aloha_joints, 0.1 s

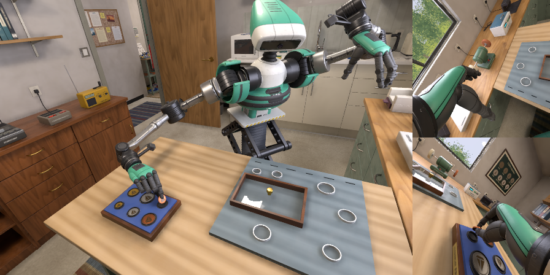R joints 146 124 -125 69 141 -66 -87, 365 -651 67, 57 20 -79, 75 27 61, 0, tips 16 41 124, 17 54 125, 6 45 63, -10 43 56, -22 42 51. L joints 124 27 -73 98 79 -102 68, 493 27 363, 0 0 -100, -100 0 0, 96, tips 15 12 123, 21 -106 124, 4 -106 125, -13 -107 122, -28 -104 102. Torso joints 196. Base. Camera 905 -671 564, -81 31 -49, 39 92 -8
[2.165, 0.478, -1.276, 1.717, 1.387, -1.780, 1.191, 1.00, 0.015, 0.012, 0.123, 0.021, -0.106, 0.124, 0.004, -0.106, 0.125, -0.013, -0.107, 0.122, -0.028, -0.104, 0.102, 2.540, 2.159, -2.177, 1.207, 2.468, -1.150, -1.525, 0.00, 0.016, 0.041, 0.124, 0.017, 0.054, 0.125, 0.006, 0.045, 0.063, -0.010, 0.043, 0.056, -0.022, 0.042, 0.051, 0.196, 0.000, 0.000, 0.000]

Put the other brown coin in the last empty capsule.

[2.165, 0.477, -1.276, 1.717, 1.387, -1.780, 1.191, 1.00, 0.015, 0.012, 0.123, 0.021, -0.106, 0.124, 0.004, -0.106, 0.125, -0.013, -0.107, 0.122, -0.028, -0.104, 0.102, 2.535, 2.156, -2.179, 1.205, 2.464, -1.149, -1.524, 0.00, 0.018, 0.052, 0.120, 0.018, 0.044, 0.121, 0.006, 0.045, 0.063, -0.010, 0.043, 0.055, -0.022, 0.042, 0.051, 0.196, 0.000, 0.000, 0.000]
